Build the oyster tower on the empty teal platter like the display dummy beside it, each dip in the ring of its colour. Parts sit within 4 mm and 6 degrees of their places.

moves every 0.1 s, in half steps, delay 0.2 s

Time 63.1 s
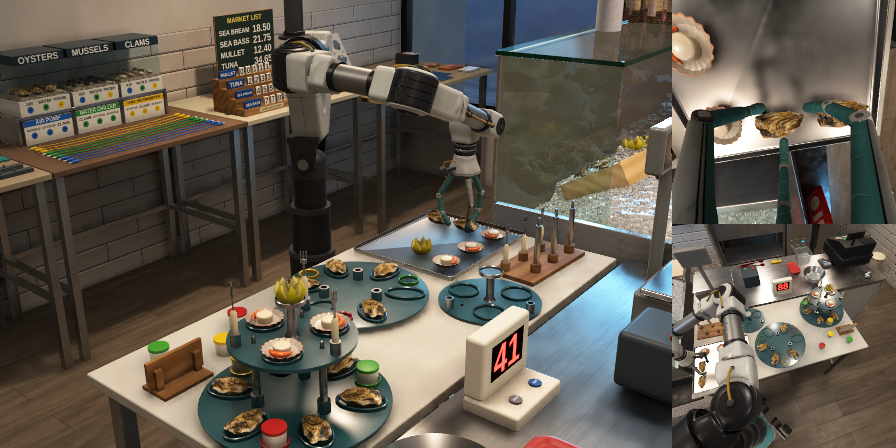C521 R583702767500600500486500599066t500461699i534520699m466520699e540592698

hold
Rt500505500i496498500m504497500
Rt500510500i491495500m509495500
Rt500502500i496498500m504498500
Rt500502500i496498500m504498500
Rt500503500i496498500m504497500
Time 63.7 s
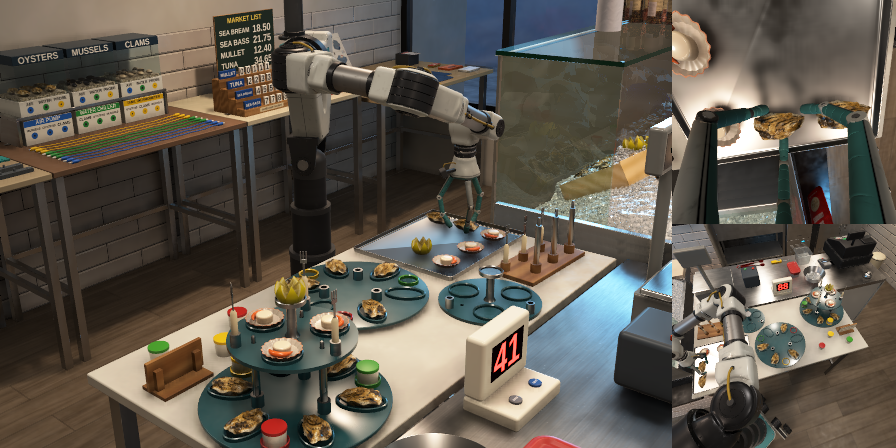C521 R583702767500600500486500599052t500468699i528516699m472516699e540593698

hold
Rm504497499
Rt500504500
Rm504497499
Ri498499499
R499486503
R499468503
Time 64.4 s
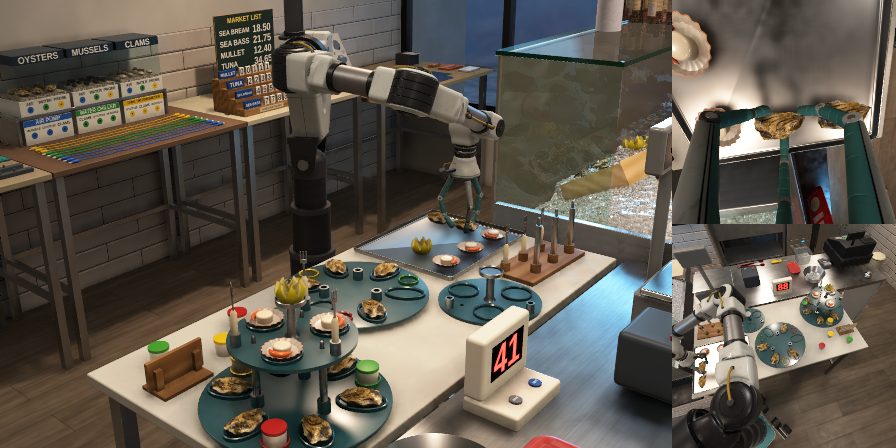C521 R583702767500600500486500599048t500469700i525515699m473516700e540593698

R496440495
R488412483500496500500
R476408455500490500500
R457430415498484501500
R440460382499480503500e391478412
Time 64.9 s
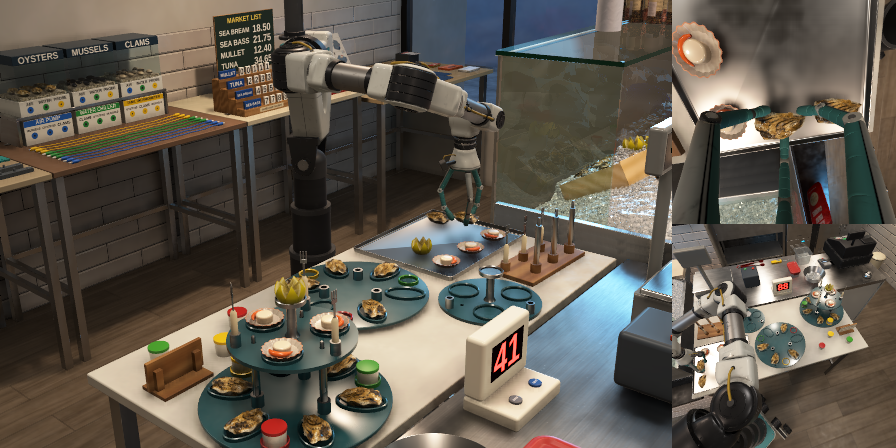C521 R582694766500600500486500599048t500470700i525514699m473516700e538589696

R432482364501478502500e371488408
R431492360501476502500i498501500m503496499e363496415
R431496360500476500500e357500425
R432498362498476501500
R432498362498474501500
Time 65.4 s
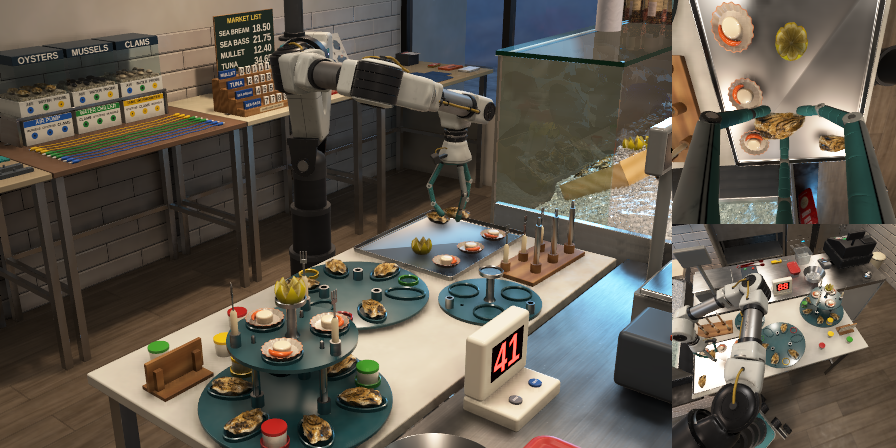C521 R571685742500600501472499596048t500470700i525515699m473516700e516584678

R431498360498474501500
R431498360498472501500
R431496360498474501500
R432496362498474501500
R431496360498474501500
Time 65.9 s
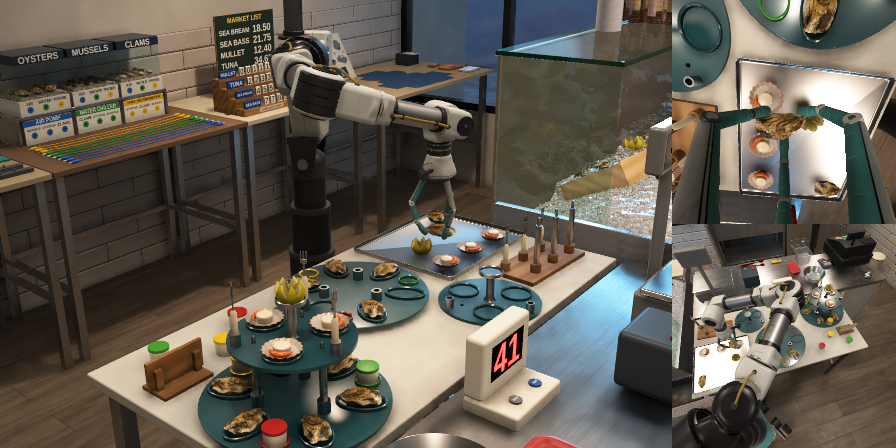C521 R557685712500600501454500589048t500470700i524515699m473516700e485586667

R431498360498474501500
R429498361498474501500
R431498360498476501500
R434508370500478500500
R443526386500480500500e447514512
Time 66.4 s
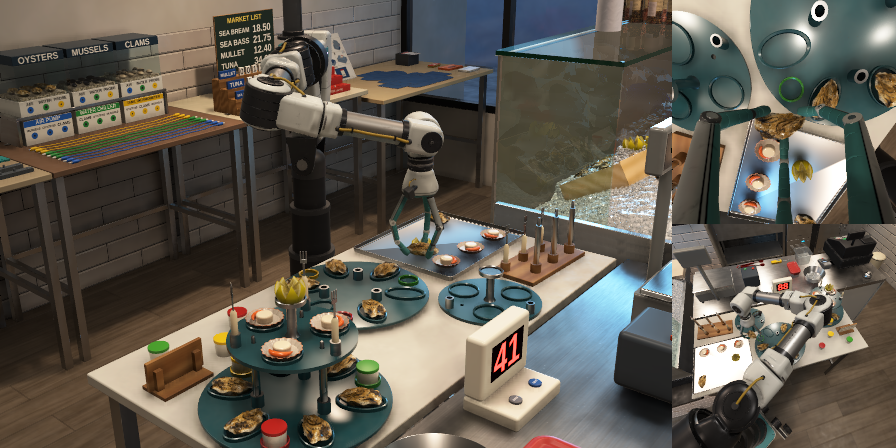C521 R543685681500600500438500579048t500470700i524515699m473516700e458590666

R458542419498484501500e471512509
R478550455
R491540484
R497524499i499499500m505497499
hold
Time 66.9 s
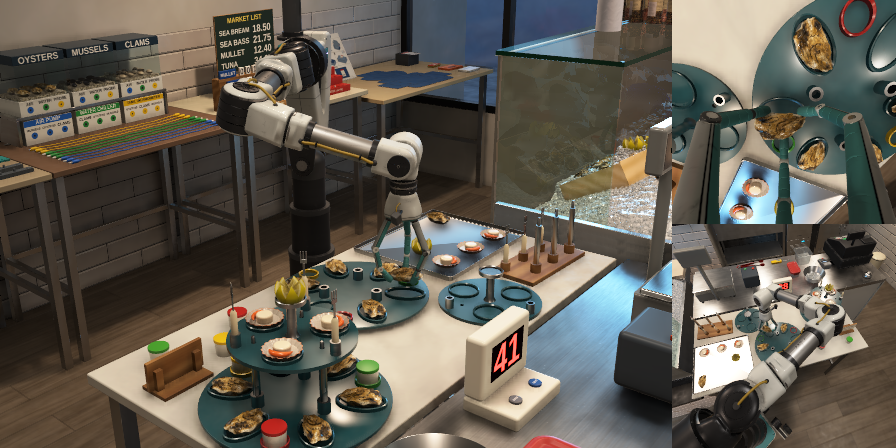C521 R532692659500600501429499570048t500470700i524515699m473516700e447593668

hold
hold
hold
hold
hold
hold
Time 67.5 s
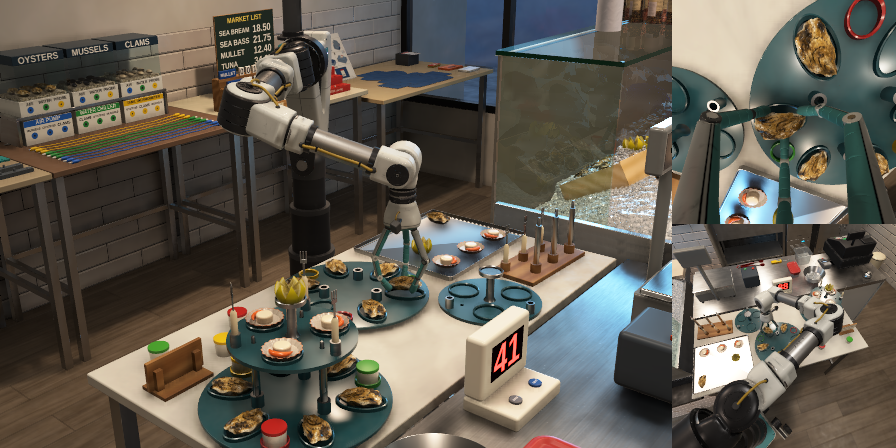C521 R532695658500600500428500570048t500470700i525515699m473517700e448593668

R499504503500502500500
R499512503
R499512503
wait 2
R497498505
hold
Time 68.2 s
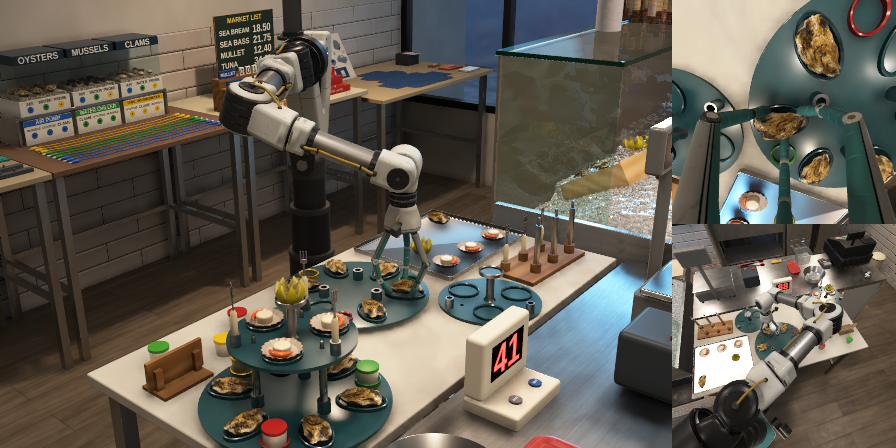C521 R532697658500600500429500570048t500470700i525515699m473517700e449593668

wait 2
Rt500502499i499500500m503497499
Rt500501500m501499500
Rt500499500i501500500m499500500
Rt500498500i501501500m499501500
Rt500498500i502501500m498501500
Rt500498500i503502500m498501500
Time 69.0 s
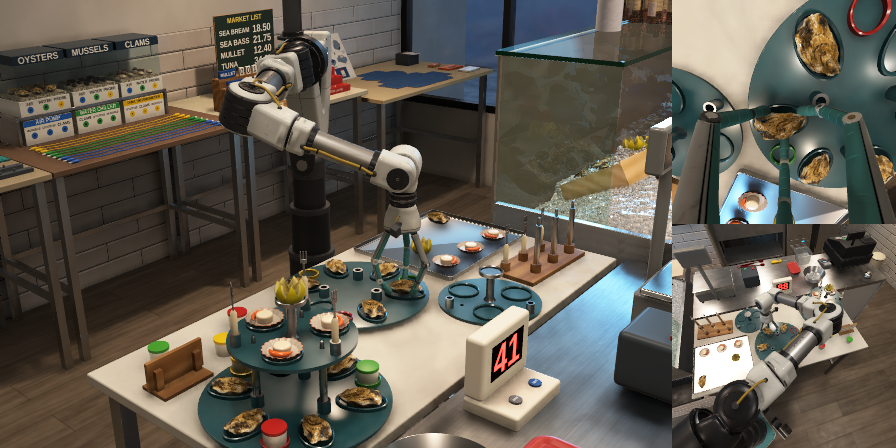C521 R532697658500600500429500570049t500469700i525515699m472517700e449593668

Rt500497500i503502500m497501500
hold
hold
hold
hold
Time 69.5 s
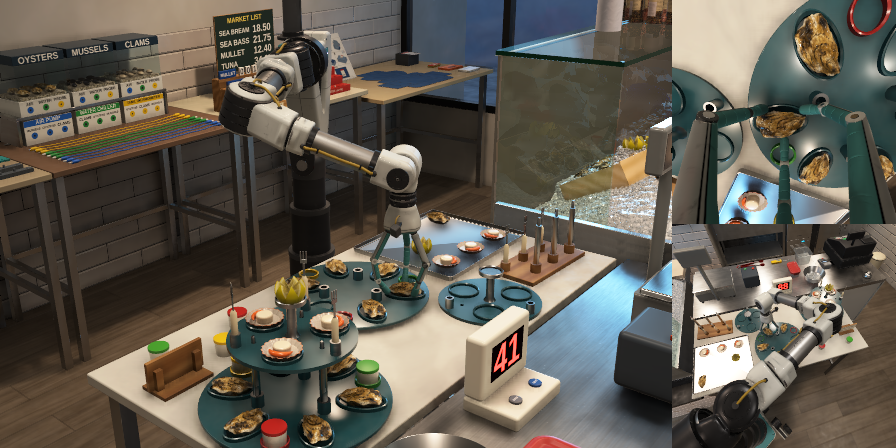C521 R532697658500600500429500570058t500465700i529517699m468519700e449593668

R499476503t500495500i504502500m497501500
R500454508500498500500i505502500m498501500
R507436536499480498500t500497500
R516436571500458500500
R528452609500436500500
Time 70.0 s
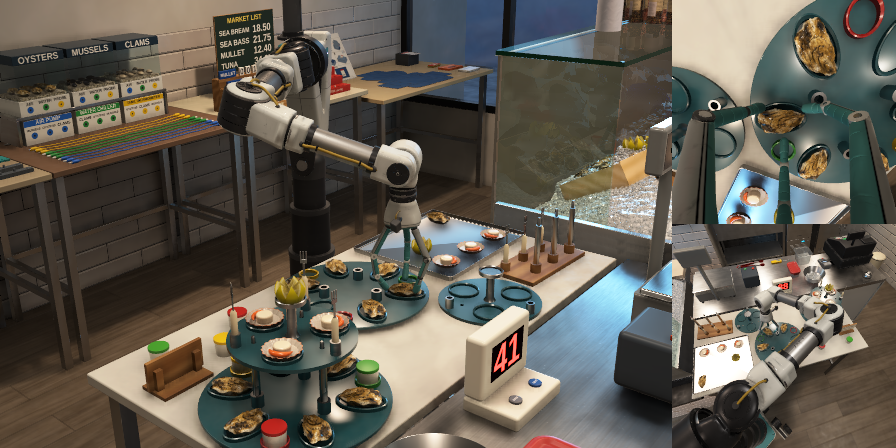C521 R532693659500600500428500570065t500460700i533519699m466520700e448593668

R538472637500420500500
R543490652500410500500
R543496658501404502500
R541498659501402502500
R541498659503398501500
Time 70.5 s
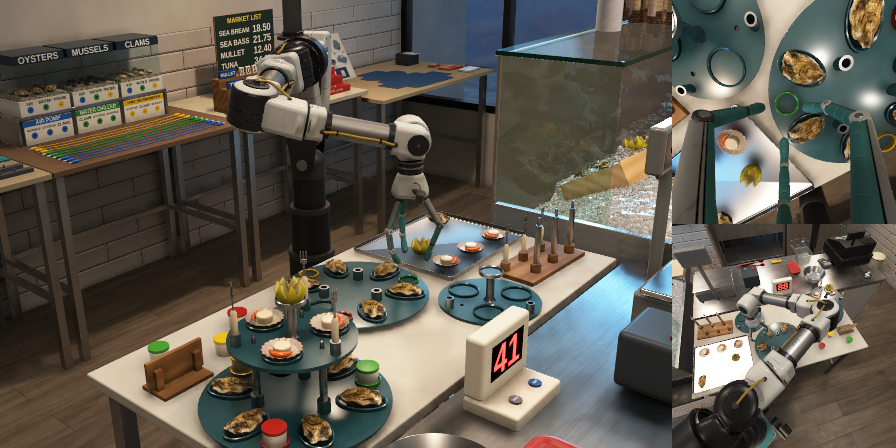C521 R539686683500600499403500525066t500460700i534519699m466520700e453591667

R541498659502396499500
R541498659502394499500
R541498657502394499500
R541498657502394499500
R542498656502394499500
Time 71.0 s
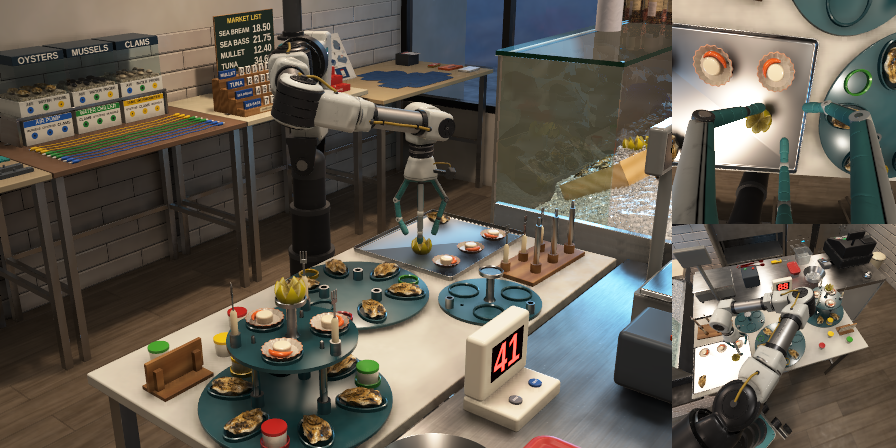C521 R548686717500600499413500451066t500460700i534519699m466520700e477590666

R542496656500394500500
R541498657500396500500
R541498659500398500500
R541498659502402499500
R541500657502406499500
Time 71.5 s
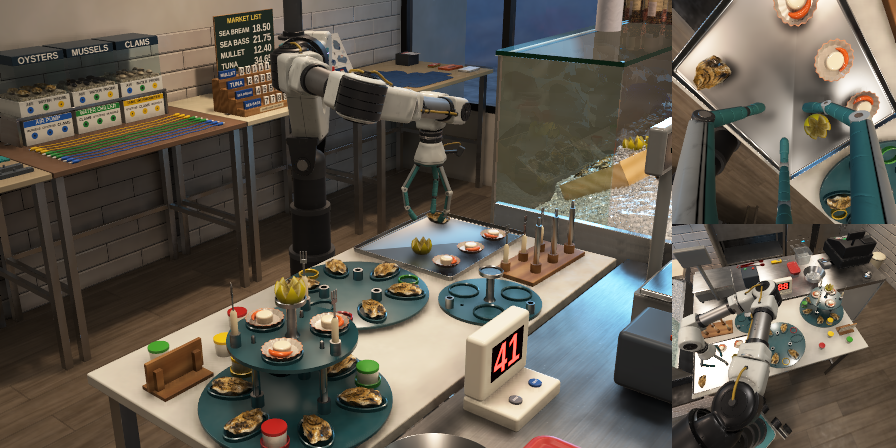C521 R558686749500600499472499404066t500460700i534519699m466520700e511590675

R537512646502416499500
R532528628500426500500
R522540590500444500500
R512546553502462499500e553452561
R503534522e529442533
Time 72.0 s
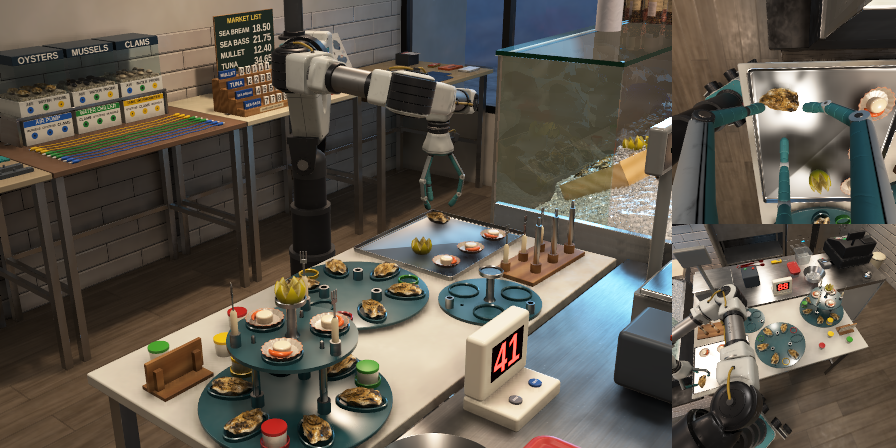C521 R566689780499600499535499406066t500460700i534519699m466520700e539593697

Re514450517
hold
hold
R498498501500500500500
hold
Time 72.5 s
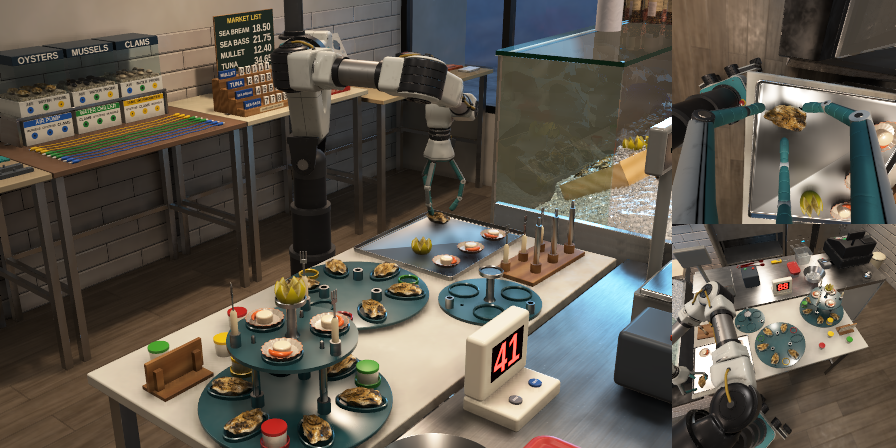C521 R567695784500600500546500411066t500460700i534519699m466520700e546587705

hold
R499512503500498500500
R499528503
R499540503
R501540502
R501528502
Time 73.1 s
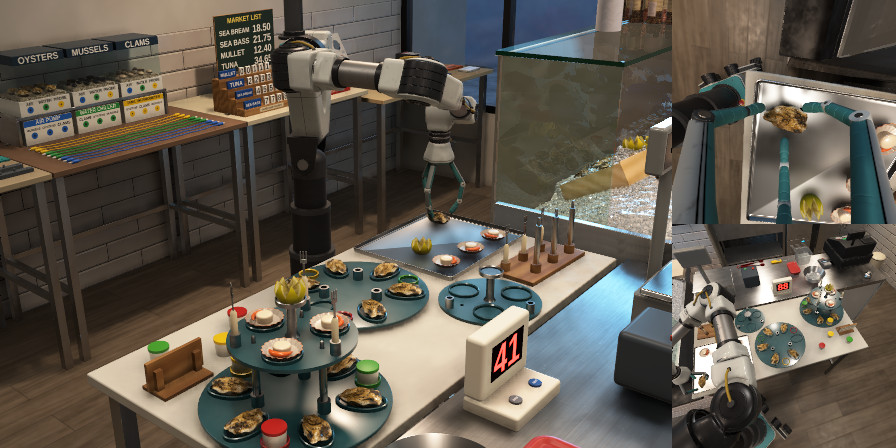C521 R567698784500600500547500412066t500460700i534519699m466520700e546588705

hold
hold
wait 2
Rt500506500i495498500m505496500
Rt500511500i491495500m510494500
Rt500504499i495498499m505497499
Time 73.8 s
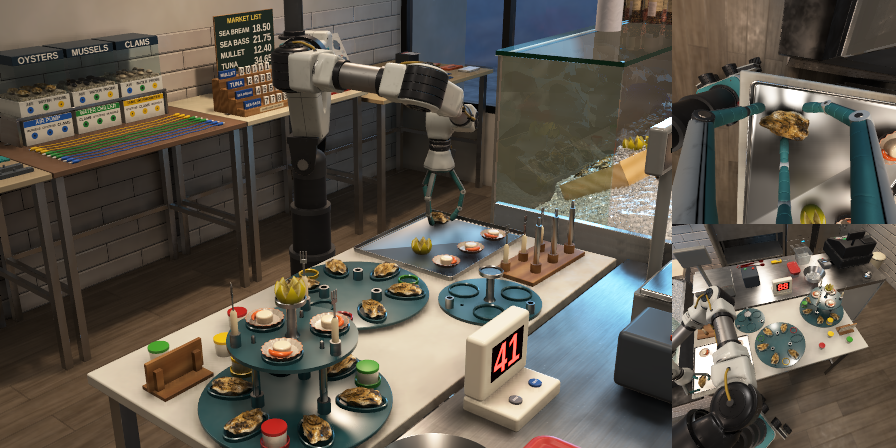C521 R567702784500600500547500412066t500460700i534519699m466520700e547592706

Rt500503499i495497499m505497499
Rt500503500i495497500m505497499
Rt500504500i495497500
hold
Ri496499499
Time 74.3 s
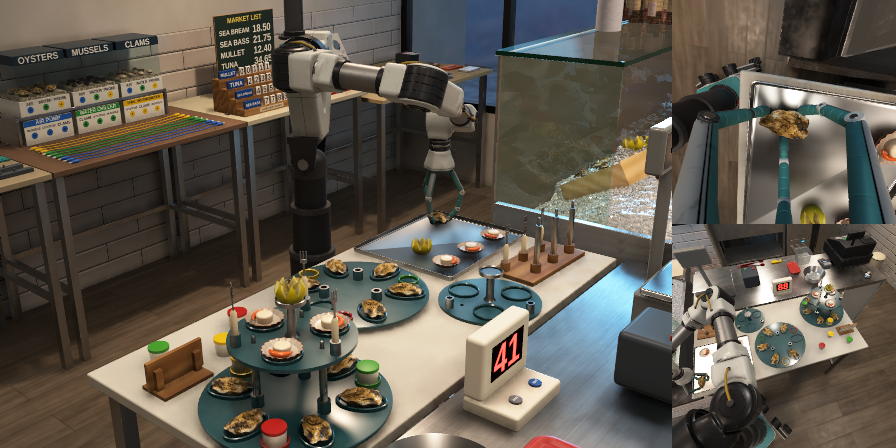C521 R567702784500600500547500412048t500469699i527515699m473515699e547592706

hold
hold
R498486501
R496466499500502500500m505498499
R486442483499510498500
R469426455500518500500i496500499
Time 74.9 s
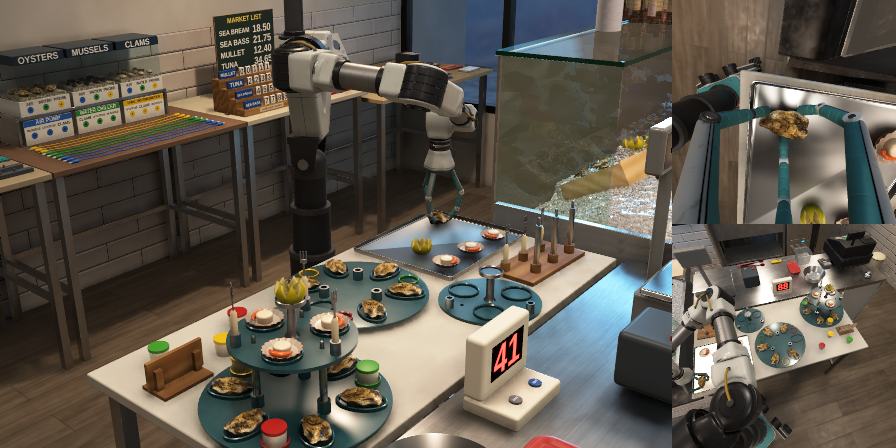C521 R567701784500600500547500412047t500470699i526514699m473515700e547592706

R452428419500528500500
R434446389500534500500
R422468369498540501500e367480382
R417484362498542501500e350490388
R417492362498544501500e333496395
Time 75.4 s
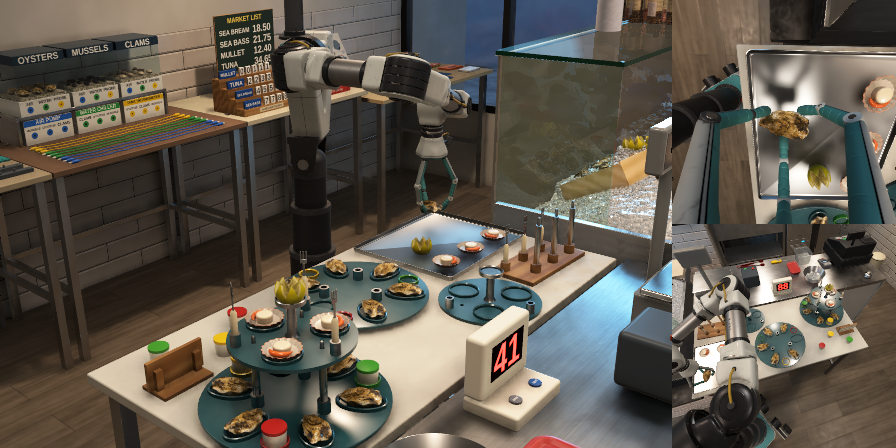C521 R559689769500600501532500405047t500471699i526515699m473515700e535584693

R415496363499544503500e315506405
R415498363499546503500e299514418
R415498363499548503500e286524437
R417498362498548501500e275528457
R417498362498548501500
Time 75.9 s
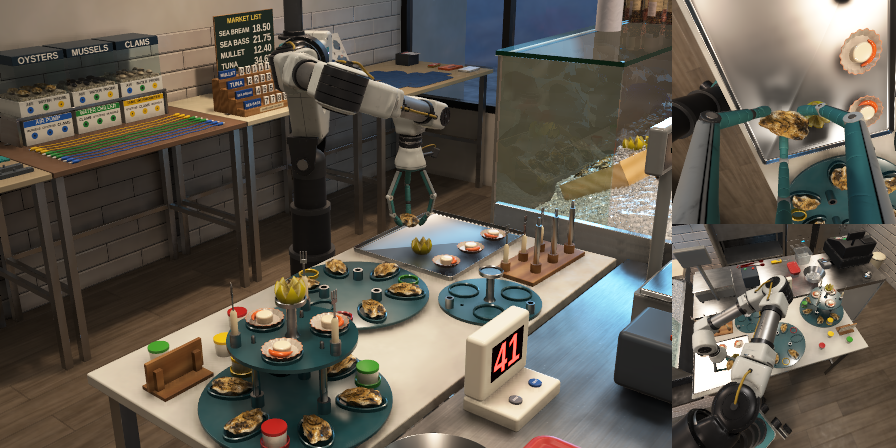C521 R542688739500600501499501400047t500471699i526515699m473515700e500584671

R415496363498548501500
R415498361498550501500
R415498361498550501500
R417498360498550501500e322546555
R415498361498548501500e346542563
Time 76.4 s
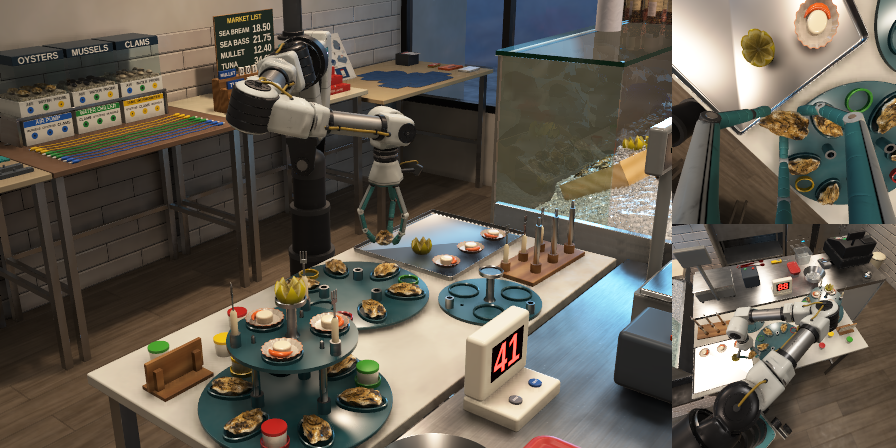C521 R525688709500600501464501407047t500471699i526515699m473515700e453592667

R417498360498546501500e369538564
R415498361498546501500e395528560
R417496360498546501500e416522553
R417496360498544501500e436516545
R417498360499542503500t500501500e451514536
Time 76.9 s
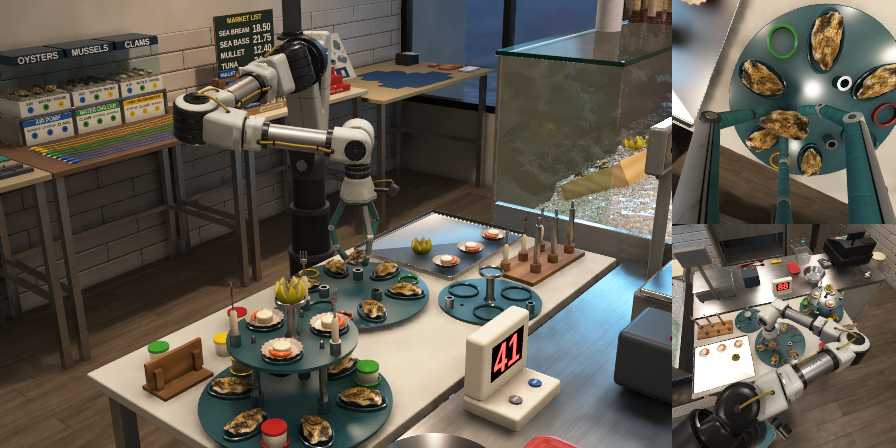C521 R507688678501600501434501425047t500471699i526515699m473515700e421600679

R420504366498540501500e468506525
R425514375498536501500e483506514
R441526399498528501500e494508506
R461536435498520501500
R482536468498512501500
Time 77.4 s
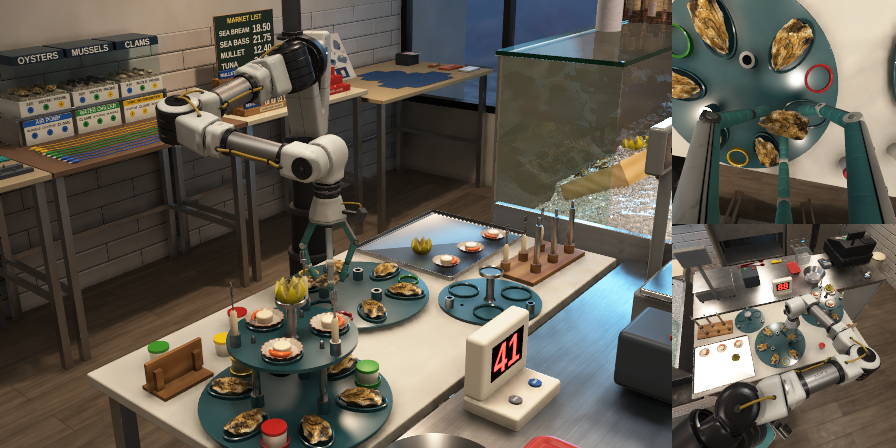C521 R490689649500600501415501448047t500470699i526515699m473515700e410603687

Rm505499499
hold
hold
R499498504498500501500m505498499
hold
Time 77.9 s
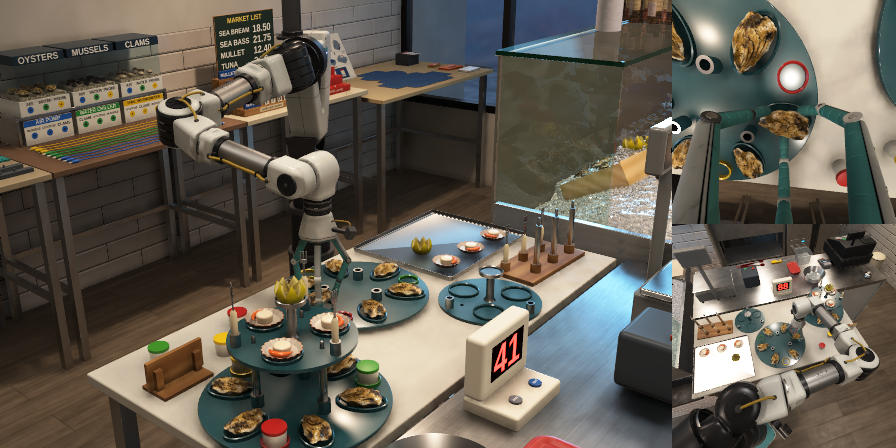C521 R487695642500600500411500454047t500471699i526515699m474515700e410604687

hold
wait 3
R503496503
hold
hold
hold
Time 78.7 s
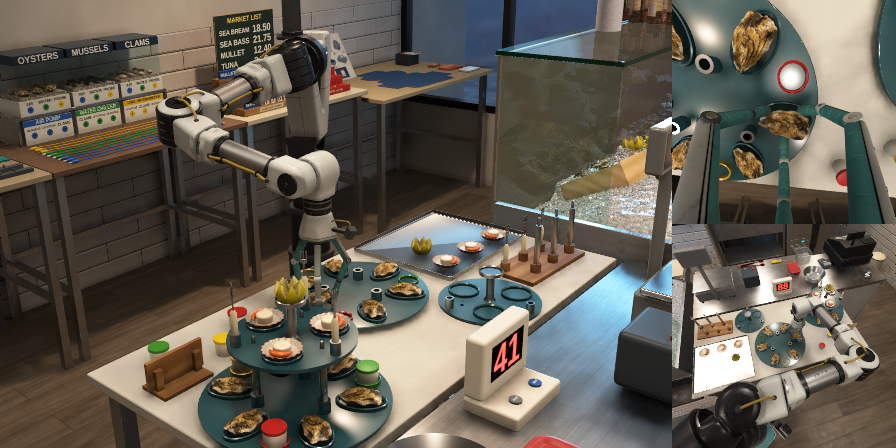C521 R487695643500600500411500454047t500471699i526515699m474515700e410604687

Ri496500500
hold
hold
R503506501500498500500
R504514501
R504514501500496500500
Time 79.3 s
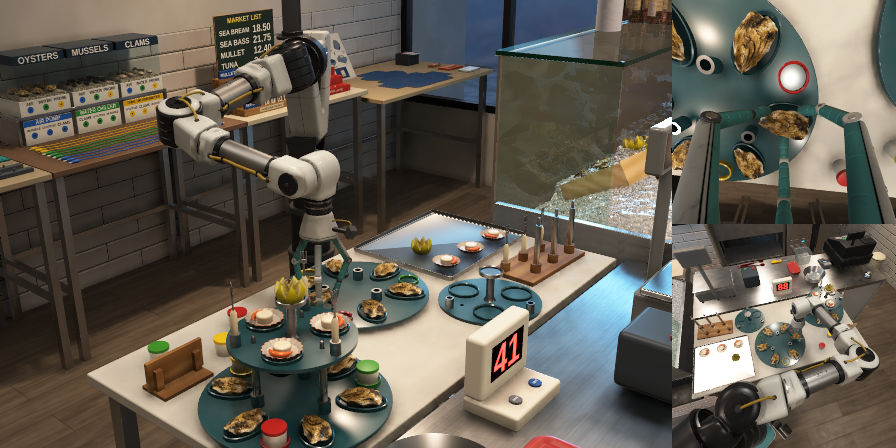C521 R487695643500600500411500454047t500471699i526515700m474515700e410604687

R503506501500498500500
hold
hold
Ri497499499m503498499
R501498502i499500500m501499500
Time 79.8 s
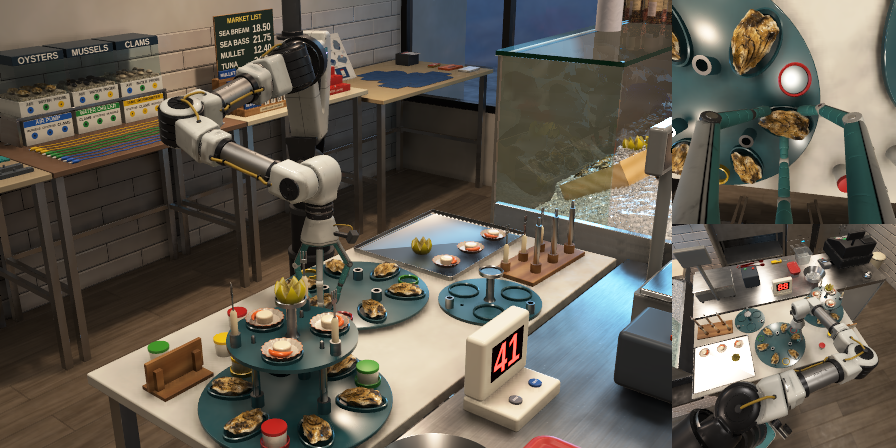C521 R487697642500600500412500452047t500471699i526515700m474515700e411603686

Rt500499500i501500500m500501500
Rt500498500i501501500m499501500
Rt500497500i502501500m498501500
Rt500497500i502502500m498501500
Rt500497500i503502500m497502500
Rm498501500
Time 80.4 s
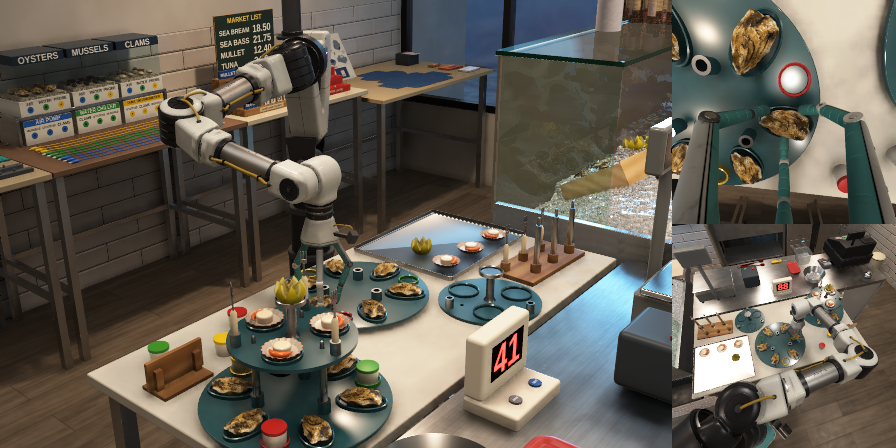C521 R487697642500600500412500452051t500468699i528516700m472516700e411603686

hold
Rt500499500
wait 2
R501480504
R499460503e497504503
R483434499500496500500e487500510
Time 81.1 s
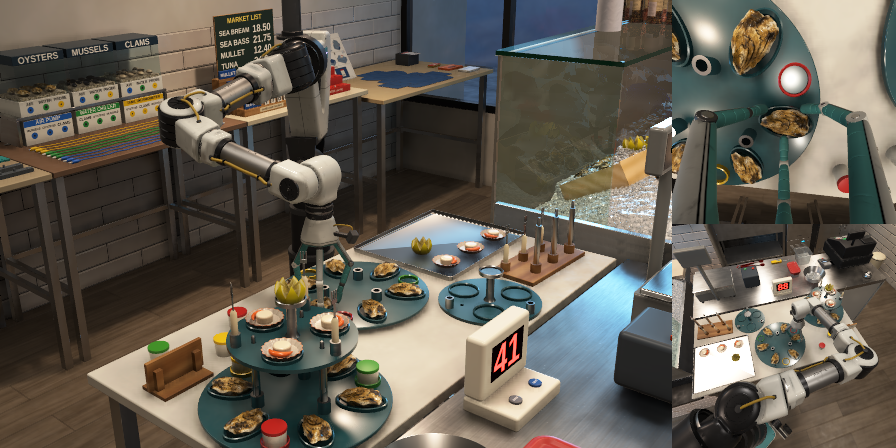C521 R487697642500600500412500452058t500465699i530518700m469518700e411603686

R460422494500492500500e473498521
R423432482500488500500e458494534
R392452475500484500500e444494549
R369474470500482500500e445500553
R362488468500482500500e448500554
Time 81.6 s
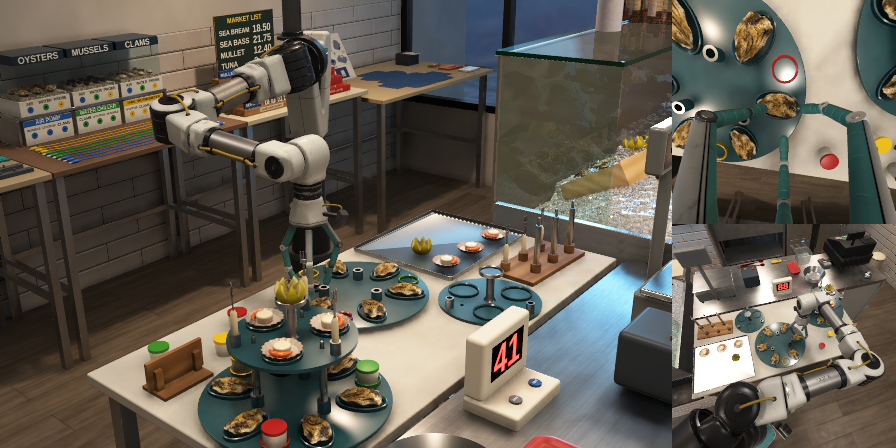C521 R480685640500600500414500448058t500465699i530518700m469518700e406603690

R369502470501482502500e458502547
R385512473501484502500e471502534
R418522479501488502500
R450528488
R477522494498496501500
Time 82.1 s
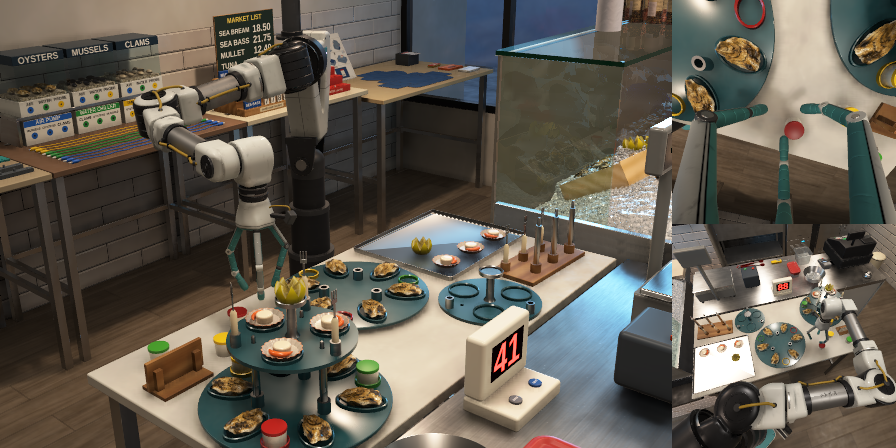C521 R453684633501600500422501438058t500465699i530518700m469518700e395603701

hold
hold
R503498503
hold
hold
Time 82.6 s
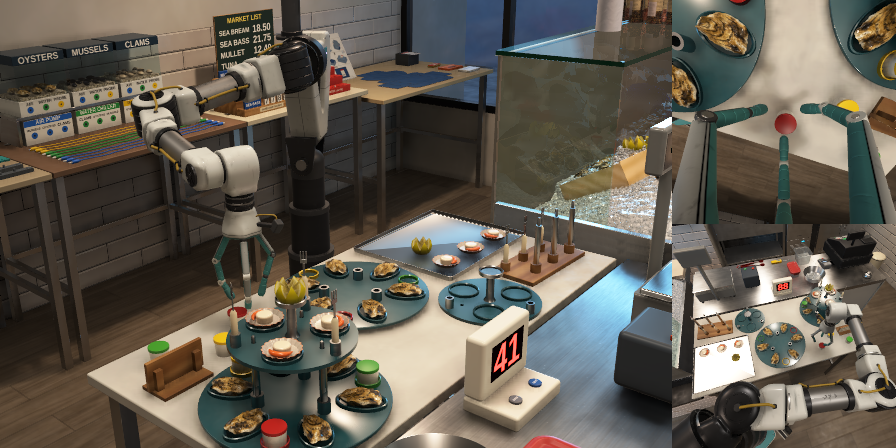C521 R448688632500600500423500436058t500465699i530518700m469518700e393603704

hold
hold
hold
R504498501
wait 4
B503501495
